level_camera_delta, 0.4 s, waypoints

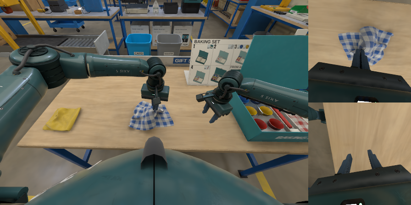R 261 456 314, 0 100 0, -30 -1 95, 48. L 6 427 345, 1 100 -1, -98 1 18, 2. Base. Head 0 49. Camera 550, 0 75 66, 100 0 0

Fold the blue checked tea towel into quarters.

R500500500 L488491500499469501498 B500500500 E501500
